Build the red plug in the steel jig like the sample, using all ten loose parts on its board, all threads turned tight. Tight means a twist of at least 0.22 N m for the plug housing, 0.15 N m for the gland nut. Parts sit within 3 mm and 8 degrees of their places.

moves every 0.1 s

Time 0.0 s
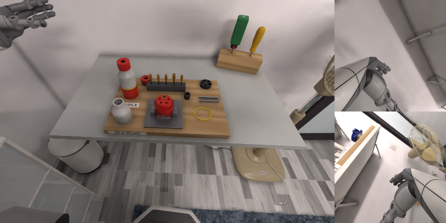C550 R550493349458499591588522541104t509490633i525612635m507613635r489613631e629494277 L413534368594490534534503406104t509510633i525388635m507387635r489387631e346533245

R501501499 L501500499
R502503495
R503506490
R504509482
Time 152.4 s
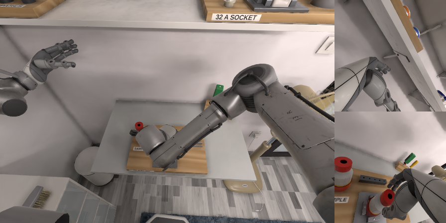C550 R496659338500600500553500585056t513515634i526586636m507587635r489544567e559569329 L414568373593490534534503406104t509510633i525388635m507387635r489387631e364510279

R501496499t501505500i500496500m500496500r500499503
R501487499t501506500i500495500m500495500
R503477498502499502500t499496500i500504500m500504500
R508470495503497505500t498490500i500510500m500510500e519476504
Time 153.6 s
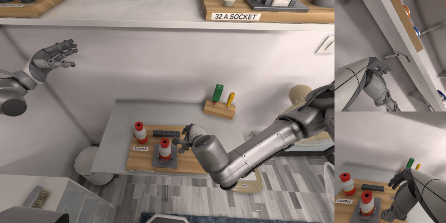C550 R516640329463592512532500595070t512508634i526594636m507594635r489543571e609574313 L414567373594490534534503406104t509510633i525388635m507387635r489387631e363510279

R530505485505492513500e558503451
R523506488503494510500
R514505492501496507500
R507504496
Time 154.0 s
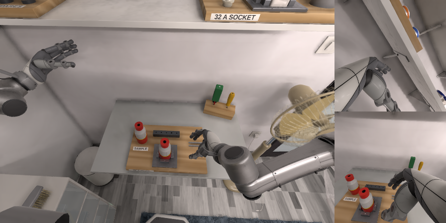C550 R524641324449585512524500597070t512508634i526594636m507594635r489543571e627575298 L414568374594490534534503406104t509510633i525388635m507387635r489387631e363510280

hold
hold
hold
hold
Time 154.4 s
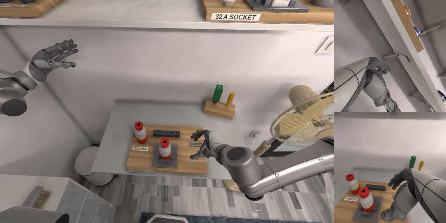C550 R525641324448585512523501597070t512508634i526594636m507594635r489543571e628575296 L414568374593490534534503406104t509510633i525388635m507387635r489387631e363510280

hold
hold
hold
hold
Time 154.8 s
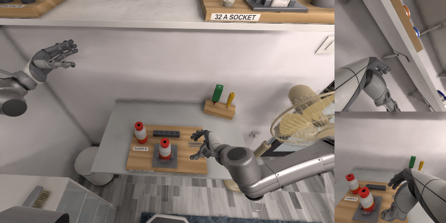C550 R525641324448585512523501597070t512508634i526594636m507594635r489543571e628575297 L414568374593490534534503406104t509510633i525388635m507387635r489387631e363510280

hold
hold
hold
hold
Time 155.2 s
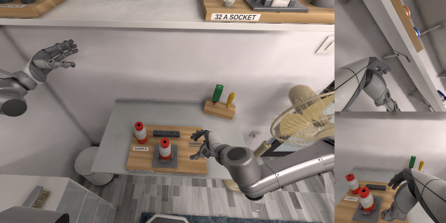C550 R525642324448585512523501597070t512508634i526594636m507594635r489543571e628575297 L414568374593490534534503406104t509510633i525388635m507387635r489387631e363510280

done
